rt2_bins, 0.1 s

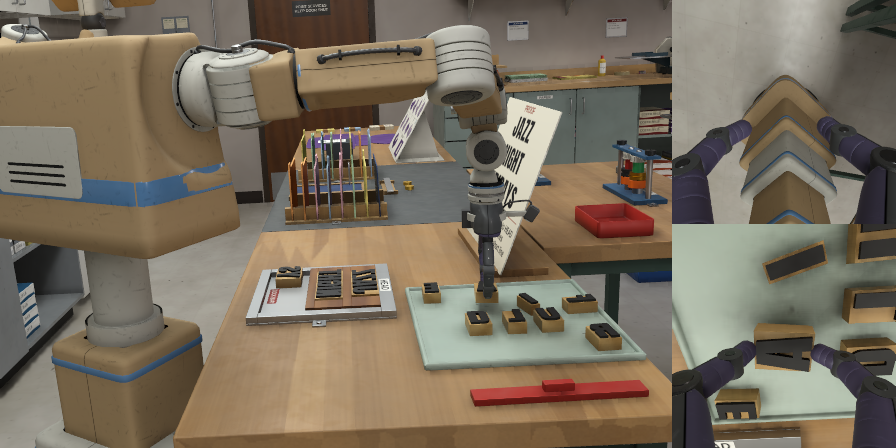R 356 -510 51, 1 0 -100, -92 -40 -1, 46, tips 0 -32 146, 0 30 146. L 299 298 117, 0 1 -100, 71 -70 0, 56, tips 0 37 146, 0 -36 147. Base. Camera -759 -905 467, 82 51 -25, 52 -86 -6

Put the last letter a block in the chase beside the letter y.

0 126 141 133 128 128 116 193 128 128 128 128 128 128 128 128 128 128 128 128 142 128 128 128 128 128 128 128 128 128
